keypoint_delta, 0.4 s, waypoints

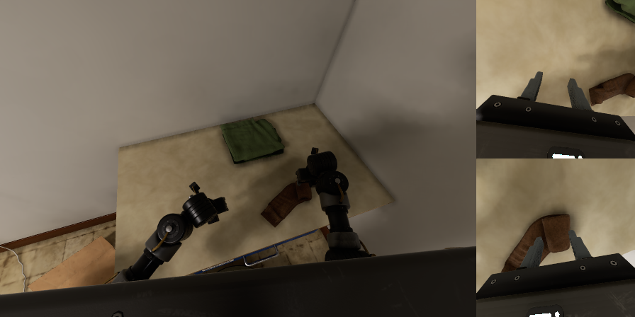R 290 745 396, 7 98 18, 99 -8 7, 50. L -83 718 268, 11 93 36, 94 -22 27, 51. Base. Head -5 55. Camera 1629, 0 82 57, 100 0 0

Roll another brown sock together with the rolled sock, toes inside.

R518500495501500503501500498 L512500509504501497502501501 B495500512
